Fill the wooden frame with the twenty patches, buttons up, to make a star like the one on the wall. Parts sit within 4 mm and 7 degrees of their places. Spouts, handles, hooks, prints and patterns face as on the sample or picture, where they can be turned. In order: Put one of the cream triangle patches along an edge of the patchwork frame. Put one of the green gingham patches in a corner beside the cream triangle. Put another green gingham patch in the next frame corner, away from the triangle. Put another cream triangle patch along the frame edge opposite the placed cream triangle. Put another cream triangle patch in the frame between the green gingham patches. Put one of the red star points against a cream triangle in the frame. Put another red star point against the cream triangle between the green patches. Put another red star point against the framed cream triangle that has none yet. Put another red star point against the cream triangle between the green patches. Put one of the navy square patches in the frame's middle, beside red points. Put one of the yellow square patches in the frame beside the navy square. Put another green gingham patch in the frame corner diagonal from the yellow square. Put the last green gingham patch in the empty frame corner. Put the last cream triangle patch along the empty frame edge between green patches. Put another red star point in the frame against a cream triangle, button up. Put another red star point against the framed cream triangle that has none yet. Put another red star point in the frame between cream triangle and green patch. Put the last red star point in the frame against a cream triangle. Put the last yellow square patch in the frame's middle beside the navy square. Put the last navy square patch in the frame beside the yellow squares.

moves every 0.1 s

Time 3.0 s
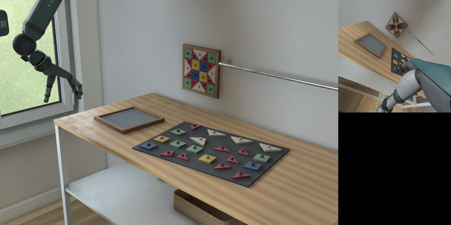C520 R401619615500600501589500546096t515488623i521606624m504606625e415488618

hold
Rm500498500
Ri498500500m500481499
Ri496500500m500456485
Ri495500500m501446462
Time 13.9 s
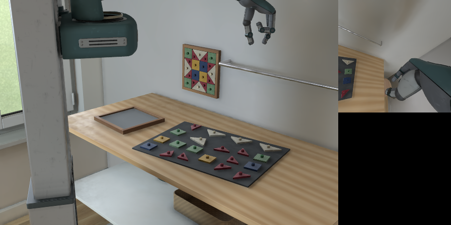C520 R560554548500600500598500518012t515527625i515566625m506543575e481430527

B510501582
B510501579
B509501574
B508501569
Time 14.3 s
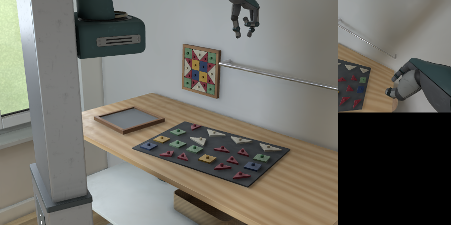C520 R555554575500600500592500540012t515527625i515566625m506543575e482430538

B507501563
B507500557
B506500549
B505500542
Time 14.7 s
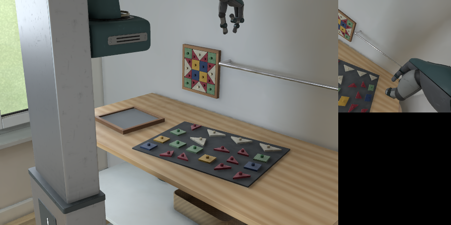C520 R547554594500600500584500554012t515527625i515566625m506543575e481430546

B504500534
R500500499500500500500 B503500526
B502500516
R501500499 B501500507
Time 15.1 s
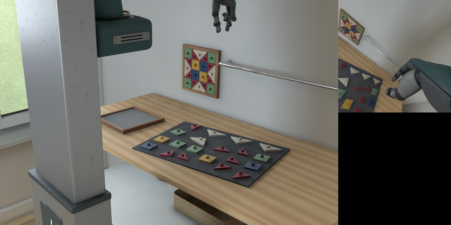C520 R543554601500600500580500559012t515527625i515566625m506543575e480430550

hold
hold
hold
hold
R500501500
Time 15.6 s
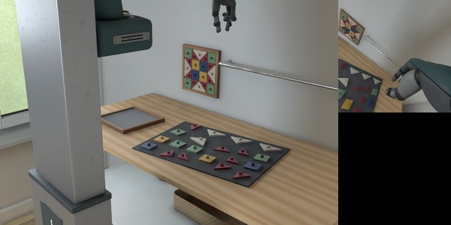C520 R543554601500600500581500559012t515527625i515566625m506543575e480430550

R500503500
R500506500e500506500
R500509500e499511499
R500513500e498514498
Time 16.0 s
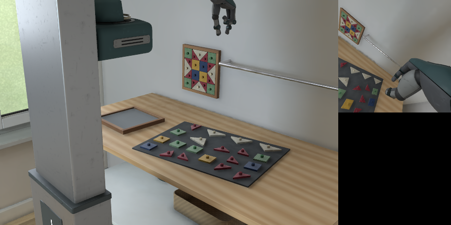C520 R543557601500600500581500559012t515527625i515566625m506543575e480432550

R500515500e499516499
R500519500e500519500
R500522500e501521501
R500525500e503523502
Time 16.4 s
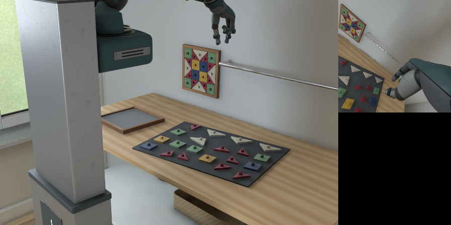C520 R543565601500600500581500559012t515527625i515566625m506543575e480440550

R500526500e504523503
R500523499e502522501
R500521499e500521500
R500520500e499521499
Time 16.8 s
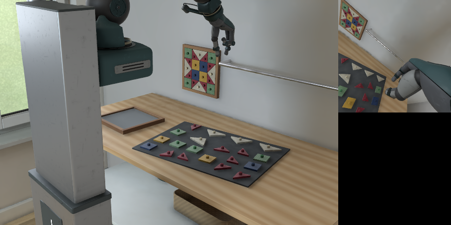C520 R543575601500600500581500559012t515527625i515566625m506543575e481449551

R500522500e500522500
R500522500e500522500
R500521500e499521499
R500520500e499521499
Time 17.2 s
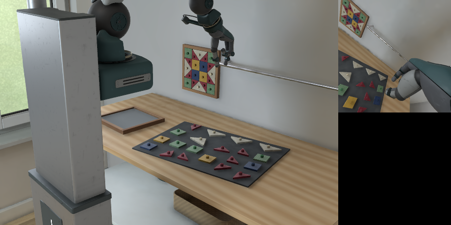C520 R543584601500600500581500559012t515527625i515566625m506543575e481458551

R500522500e500522500
R501522500e500522500
R501522500e500522500
R500521500e499521500
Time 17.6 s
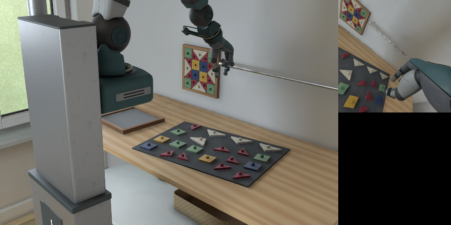C520 R543593601500600500581500559012t515527625i515566625m506543575e481467551

R499521500e499521500
R500522500e500522500
R500522500e500522500
R500521500e500522500
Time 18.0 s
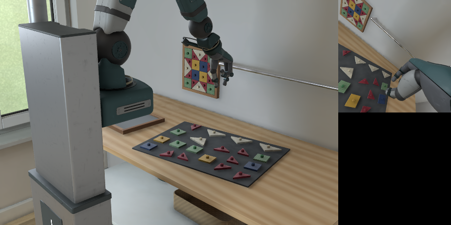C520 R543602601500600500581500559012t515527625i515566625m506543575e481477551

R500520500e499521499
R500522499e500522500
R500522499e500522500
R500522500e500522500
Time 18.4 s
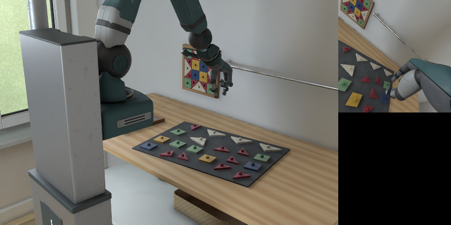C520 R543611601500600500581500559012t515527625i515566625m506543575e481486551

R500522500e500522500
R500521500e500522500
R500522500e501521500
R500521500e500521500
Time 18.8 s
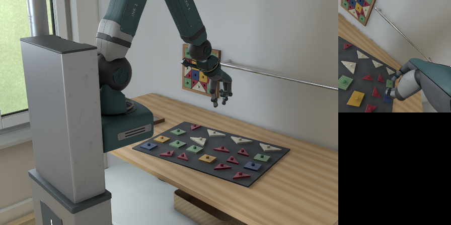C520 R543621601500600500581500559012t515527625i515566625m506543575e481495551

R500522500e500522500
R500522500e500522500
R500522500e500522500
R501521500e500522500
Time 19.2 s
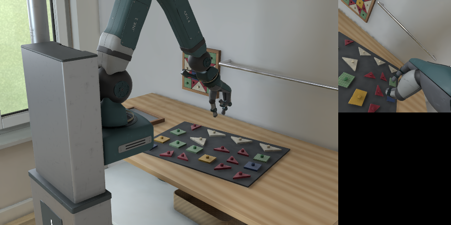C520 R543630601500600500581500559012t515527625i515566625m506543575e481504551

R500520500e499521499
R500521500e500521500
R500522500e500521500
R500521500e500522500
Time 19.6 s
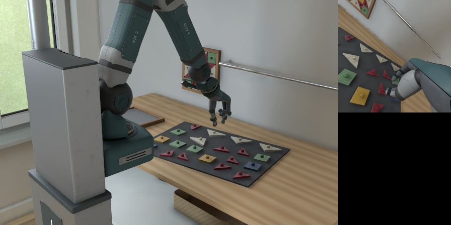C520 R543639601500600500581500559012t515527625i515566625m506543575e481513551

R500521500e499521499
R500521499e500522500
R500522500e500522500
R500521500e499522499
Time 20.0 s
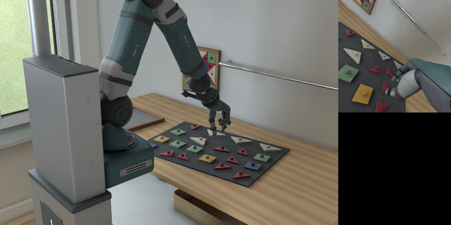C520 R543647601500600500581500559012t515527625i515566625m506543575e481522551

R500518500e497521498
R500514500e496518497
R500511500e498513498
R500507500e500508500
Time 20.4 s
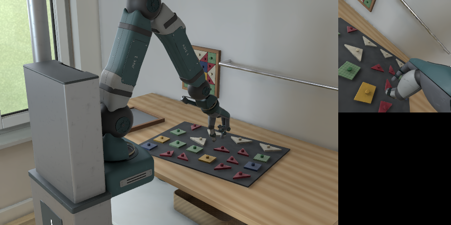C520 R543653601500600500581500559012t515527625i515566625m506543575e480529550

R500504500e501504500
hold
hold
hold
R500498502501502502500
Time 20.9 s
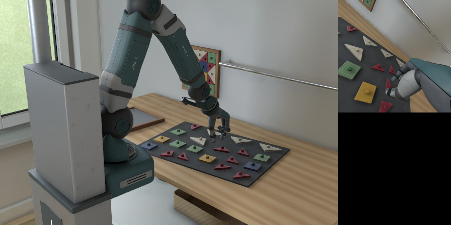C520 R543653601500600500580500559012t515527625i515566625m506543575e480530550

R500496506501505505500
R500495510503510510500
R499497512504516514500
R499499514504522518500
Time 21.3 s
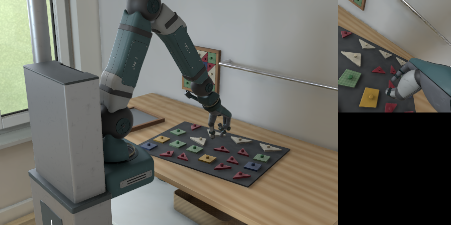C520 R543652605488599505587509548012t515527625i515566625m506543575e480530551

R499500515503526520500
R499500516502528521500
R498500515501529520500
R497501515500530518500
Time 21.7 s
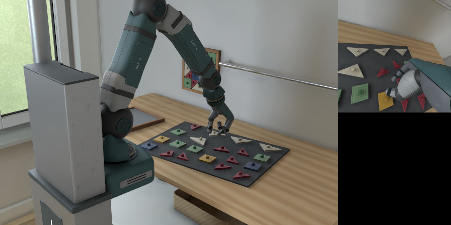C520 R541651611464591518593535512012t515527625i515566625m506543575e484533555

R497501515499530517500
R497502515497530516500
R496502515495530515500
R496502515493530514500
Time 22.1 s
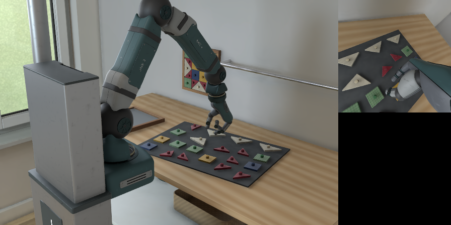C520 R539652618454583533579555472012t515527625i515566625m506543575e488536561

R495502516492530513500
R495502516491530511500
R495502516489530510500
R494502517487529508500
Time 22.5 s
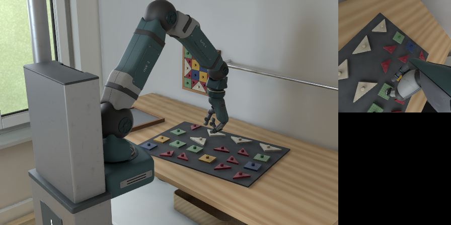C520 R537652625457580542549560436012t515527625i515566625m506543575e492541568

R494502517486529507500
R494502517485528505500
R494503517484527503500
R494504519483527502500
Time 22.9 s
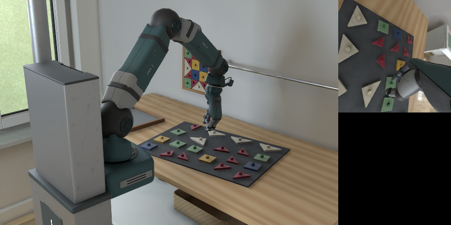C520 R535653632467586540513546412012t515527625i515566625m506543575e495549578

R494504519481527500500
R495505520480526498500
R495506519480524497500
R495509519481521496500
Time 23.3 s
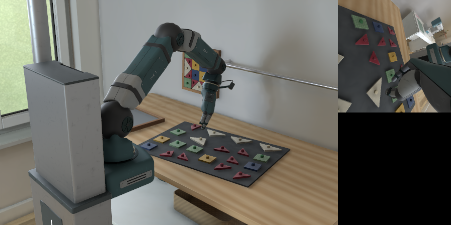C520 R533656640481595524479520404012t515527625i515566625m506543575e498562590

R495510517483518495500
R496511514487514495500
R498511510491509496500
R499512506495505498500
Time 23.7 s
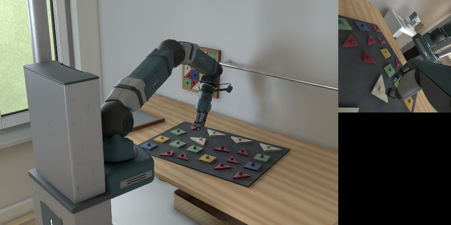C520 R531660646491599507460502408012t515527625i515566625m506543575e499576599

R500511503
R500507501
hold
hold
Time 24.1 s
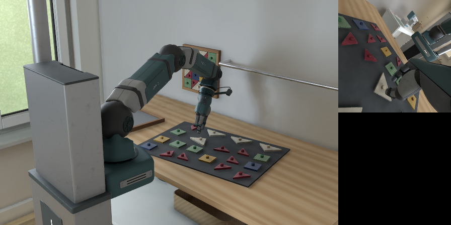C520 R531663647491599505459501409012t515527625i515566625m506543575e499580601

hold
hold
R500507500
R499515500
R499519500
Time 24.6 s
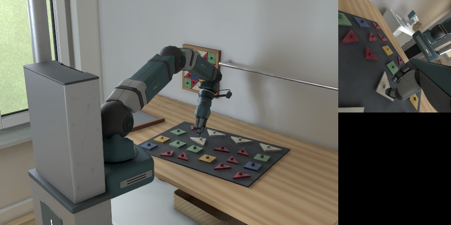C520 R531667647491599505459501409012t515527625i515566625m506543575e500581601

R499517500t500507500i500496500
R500513500
R500509500t500507500i500495500
R500505500t500506500i500495500
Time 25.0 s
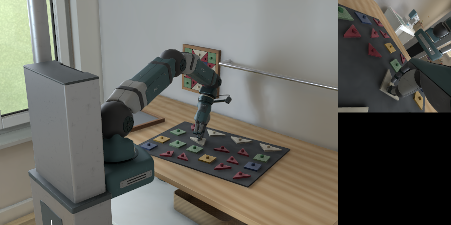C520 R531672647491599505459501409003t515534625i515561625m506543575e500584602

Rt500505500i500495500
Rt500500499i501494500
Ri501494500
Rt500504499i500497499
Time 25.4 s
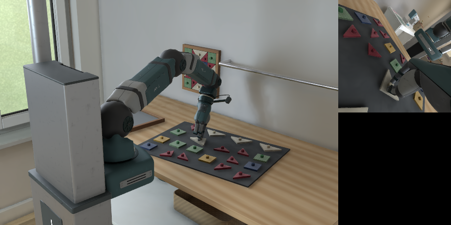C520 R531672646491599505459501409001t515534624i516558626m506543575e500584602

Rt501508499i501495498m500500498
Rm500500497
Rm500500497
R500500500t500506498m500500497
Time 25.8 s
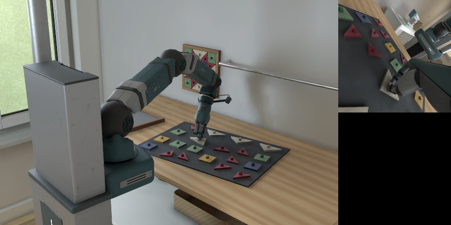C520 R531672647492599505459501409000t515536625i516558626m506544572e500584602

R500494500m500500497
R498486502501498501500
R492480508504492502500m500500498
R486478516509486504500
